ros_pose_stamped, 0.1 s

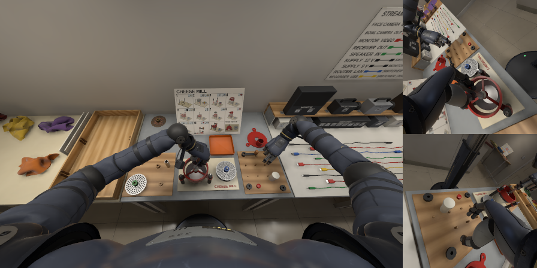R 454 -371 945, 1 1 -100, -64 77 0, 52, tips 15 13 124, 24 80 125, 6 81 126, -10 40 66, -21 39 59. L 389 16 1025, 1 19 -98, 1 98 19, 2, tips 16 -37 123, 24 -53 125, 6 -56 125, -10 -43 56, -22 -42 51. Base. Head 0 54. Camera 123 -1 1625, 58 0 -81, 0 -100 0
right_pose: {position: {x: 0.4540, y: -0.3709, z: 0.9453}, orientation: {x: -0.341, y: 0.940, z: 0.002, w: 0.004}}
right_gripper: {position: 0.0522}
right_thumb: {thumb_x: 0.0145, thumb_y: 0.0134, thumb_z: 0.1239}
right_index: {index_x: 0.0241, index_y: 0.0805, index_z: 0.1255}
right_middle: {middle_x: 0.0065, middle_y: 0.0807, middle_z: 0.1256}
right_ring: {ring_x: -0.0098, ring_y: 0.0399, ring_z: 0.0657}
right_little: {little_x: -0.0213, little_y: 0.0394, little_z: 0.0591}
left_pose: {position: {x: 0.3894, y: 0.0161, z: 1.0252}, orientation: {x: 0.005, y: 0.995, z: 0.097, w: 0.004}}
left_gripper: {position: 0.0020}
left_thumb: {thumb_x: 0.0161, thumb_y: -0.0372, thumb_z: 0.1235}
left_index: {index_x: 0.0238, index_y: -0.0529, index_z: 0.1249}
left_middle: {middle_x: 0.0064, middle_y: -0.0555, middle_z: 0.1255}
left_ring: {ring_x: -0.0102, ring_y: -0.0427, ring_z: 0.0555}
left_little: {little_x: -0.0219, little_y: -0.0419, little_z: 0.0507}
base: {forward: 0.0000, left: 0.0000, turn_left: 0.000}
head: {pan: 0.000, tilt: 0.948}

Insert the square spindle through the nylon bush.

right_pose: {position: {x: 0.4537, y: -0.3707, z: 0.9455}, orientation: {x: -0.341, y: 0.940, z: 0.002, w: 0.004}}
right_gripper: {position: 0.0529}
right_thumb: {thumb_x: 0.0146, thumb_y: 0.0133, thumb_z: 0.1239}
right_index: {index_x: 0.0241, index_y: 0.0807, index_z: 0.1255}
right_middle: {middle_x: 0.0065, middle_y: 0.0810, middle_z: 0.1258}
right_ring: {ring_x: -0.0099, ring_y: 0.0400, ring_z: 0.0658}
right_little: {little_x: -0.0207, little_y: 0.0396, little_z: 0.0594}
left_pose: {position: {x: 0.3889, y: 0.0165, z: 1.0234}, orientation: {x: 0.022, y: 0.996, z: 0.088, w: 0.009}}
left_gripper: {position: 0.0000}
left_thumb: {thumb_x: 0.0136, thumb_y: -0.0443, thumb_z: 0.1212}
left_index: {index_x: 0.0234, index_y: -0.0512, index_z: 0.1242}
left_middle: {middle_x: 0.0058, middle_y: -0.0504, middle_z: 0.1233}
left_ring: {ring_x: -0.0105, ring_y: -0.0422, ring_z: 0.0560}
left_little: {little_x: -0.0212, little_y: -0.0410, little_z: 0.0515}
base: {forward: -0.0001, left: 0.0000, turn_left: 0.000}
